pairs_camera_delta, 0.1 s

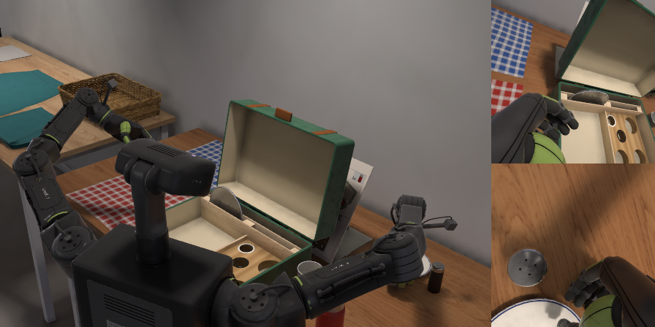R 433 299 1591, 11 48 87, -17 87 -46, 22, tips 15 28 125, 21 66 126, 4 66 126, -13 66 121, -28 68 109. L -297 -38 1692, 49 76 -44, -62 -5 -78, 50, tips 15 -14 124, 21 -79 126, 4 -80 125, -12 -80 122, -27 -82 109. Base. Camera 1021, 1 -89 -46

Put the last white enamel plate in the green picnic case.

R: position x=+0 y=+5 z=+2 ring ring_x=+0 ring_y=-1 ring_z=+0 little little_x=+0 little_y=-1 little_z=+0 | L: position x=+0 y=+0 z=+0 grip=+1 thumb thumb_x=+0 thumb_y=+0 thumb_z=+0 index index_x=+0 index_y=+0 index_z=+0 middle middle_x=+0 middle_y=-1 middle_z=+0 ring ring_x=+0 ring_y=+0 ring_z=+0 little little_x=+0 little_y=+0 little_z=+0 | base forward=+0 left=+0 turn_left=+0.0
